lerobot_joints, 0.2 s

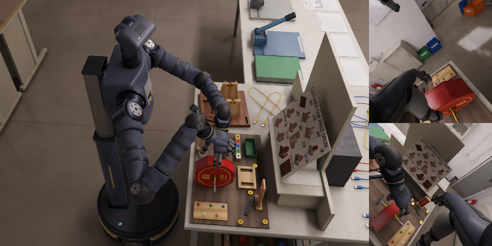R joints 46 69 -16 128 77 -93 30, 442 -300 408, 0 0 -100, 97 26 0, 96, tips 15 -12 123, 21 106 124, 4 106 125, -13 107 122, -28 104 102. L joints 63 -2 -70 81 68 -69 -15, 452 -195 224, 0 0 -100, -3 100 0, 80, tips 15 1 124, 23 -94 125, 6 -95 125, -10 -40 66, -21 -39 59. Torso joints 758. Base. Camera 354 -1231 1535, -4 69 -73, 100 7 2
{"right_j1.pos": 45.9, "right_j2.pos": 69.0, "right_j3.pos": -15.6, "right_j4.pos": 128.1, "right_j5.pos": 77.4, "right_j6.pos": -92.8, "right_j7.pos": 29.8, "right_grip.pos": 100, "right_thumb_x.pos": 14.9, "right_thumb_y.pos": -12.1, "right_thumb_z.pos": 123.1, "right_index_x.pos": 21.1, "right_index_y.pos": 105.7, "right_index_z.pos": 124.2, "right_middle_x.pos": 4.0, "right_middle_y.pos": 106.3, "right_middle_z.pos": 125.3, "right_ring_x.pos": -12.5, "right_ring_y.pos": 106.7, "right_ring_z.pos": 121.6, "right_little_x.pos": -28.1, "right_little_y.pos": 104.4, "right_little_z.pos": 102.2, "left_j1.pos": 62.7, "left_j2.pos": -1.8, "left_j3.pos": -70.0, "left_j4.pos": 81.3, "left_j5.pos": 68.0, "left_j6.pos": -68.5, "left_j7.pos": -14.8, "left_grip.pos": 83, "left_thumb_x.pos": 14.7, "left_thumb_y.pos": 0.7, "left_thumb_z.pos": 124.2, "left_index_x.pos": 23.4, "left_index_y.pos": -94.1, "left_index_z.pos": 125.1, "left_middle_x.pos": 6.2, "left_middle_y.pos": -94.6, "left_middle_z.pos": 125.0, "left_ring_x.pos": -9.8, "left_ring_y.pos": -40.4, "left_ring_z.pos": 65.5, "left_little_x.pos": -21.3, "left_little_y.pos": -38.8, "left_little_z.pos": 59.4, "t1.pos": 758.3, "forward.pos": 0.0, "left.pos": 0.0, "turn_left.pos": 0.0}

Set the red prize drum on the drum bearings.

{"right_j1.pos": 46.0, "right_j2.pos": 68.9, "right_j3.pos": -15.7, "right_j4.pos": 128.1, "right_j5.pos": 77.3, "right_j6.pos": -92.8, "right_j7.pos": 29.8, "right_grip.pos": 100, "right_thumb_x.pos": 14.9, "right_thumb_y.pos": -12.0, "right_thumb_z.pos": 123.1, "right_index_x.pos": 21.1, "right_index_y.pos": 105.6, "right_index_z.pos": 124.3, "right_middle_x.pos": 3.9, "right_middle_y.pos": 106.3, "right_middle_z.pos": 125.3, "right_ring_x.pos": -12.6, "right_ring_y.pos": 106.7, "right_ring_z.pos": 121.6, "right_little_x.pos": -28.2, "right_little_y.pos": 104.3, "right_little_z.pos": 102.2, "left_j1.pos": 62.4, "left_j2.pos": -1.6, "left_j3.pos": -70.0, "left_j4.pos": 81.5, "left_j5.pos": 67.9, "left_j6.pos": -68.3, "left_j7.pos": -14.9, "left_grip.pos": 83, "left_thumb_x.pos": 14.7, "left_thumb_y.pos": 0.3, "left_thumb_z.pos": 124.0, "left_index_x.pos": 23.5, "left_index_y.pos": -94.1, "left_index_z.pos": 125.0, "left_middle_x.pos": 6.2, "left_middle_y.pos": -94.4, "left_middle_z.pos": 125.0, "left_ring_x.pos": -9.9, "left_ring_y.pos": -40.9, "left_ring_z.pos": 65.0, "left_little_x.pos": -21.0, "left_little_y.pos": -38.9, "left_little_z.pos": 59.0, "t1.pos": 758.2, "forward.pos": 0.0, "left.pos": 0.0, "turn_left.pos": 0.0}
